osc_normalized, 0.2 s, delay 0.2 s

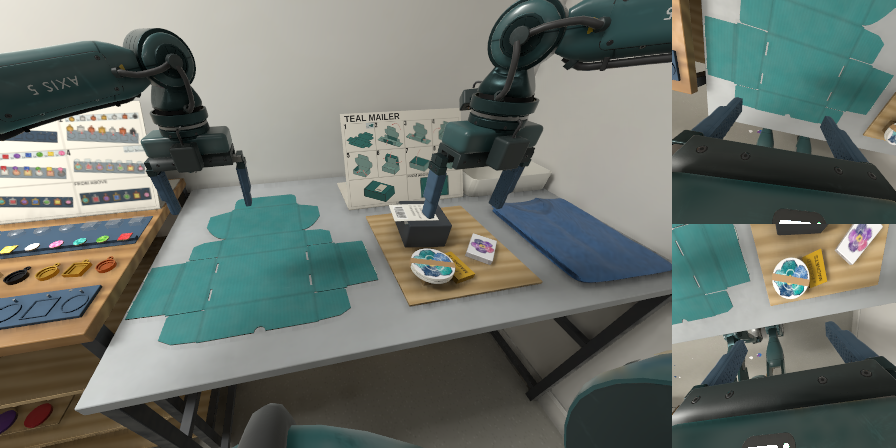R 385 -287 252, 0 0 -100, 0 -100 0, 110. L 521 111 228, 0 0 -100, 0 -100 0, 110. Base. Camera 114 -19 461, 77 -18 -61, -22 -97 0

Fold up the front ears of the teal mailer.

[0.000, 0.000, 0.000, 0.000, 0.000, 0.000, -1.00, 0.000, 0.000, 0.000, 0.000, 0.000, 0.000, -1.00, 0.055, 0.053, -0.015]
